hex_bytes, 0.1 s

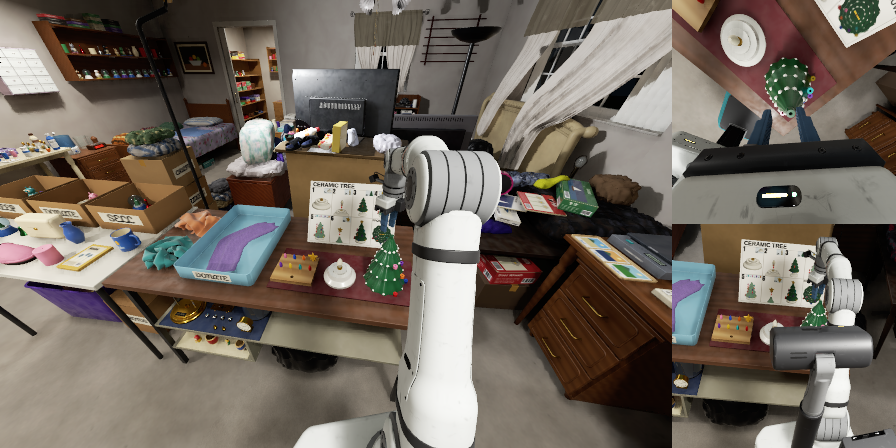R 177 441 626, 0 100 -1, 75 1 67, 34. Camera 715, 0 57 82, 100 0 0

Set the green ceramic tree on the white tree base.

7E281B8238038037D9AFB
